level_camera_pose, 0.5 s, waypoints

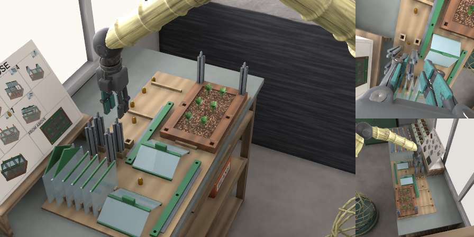R -197 972 1192, 1 100 0, 90 -1 -43, 36. Camera 1188, 0 65 76, 100 1 0
R451743548501600500590499457036

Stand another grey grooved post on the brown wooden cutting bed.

R451763548500600500590500457036
